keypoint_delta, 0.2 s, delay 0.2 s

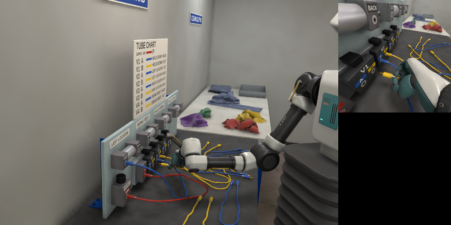R 19 610 1264, -52 84 14, 24 -1 97, 0, tips 17 44 106, 18 61 108, 7 43 70, -10 41 62, -21 40 57. Base. Camera 1510, 1 26 96, 100 -3 0

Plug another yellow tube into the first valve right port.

R491506503498500493500500502t502504498i501496498m500500500r500500500l500499500 B500500500
